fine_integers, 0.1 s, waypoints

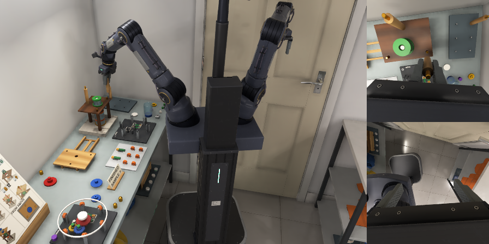R 241 -368 509, 0 0 -100, 0 -100 0, 110. L 407 558 283, 11 18 -98, 86 -51 1, 19. Base. Camera -1355 309 1165, 82 -10 -56, -11 -99 2
24112,-36788,50895,-31411,-1,41,11000,40662,55833,28277,-26360,-14927,-2847,1874,0,0,0

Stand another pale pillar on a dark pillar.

24110,-36781,50895,-31403,-1,19,11000,37934,57124,29278,-25960,-15531,-2726,0,-37,9,-3
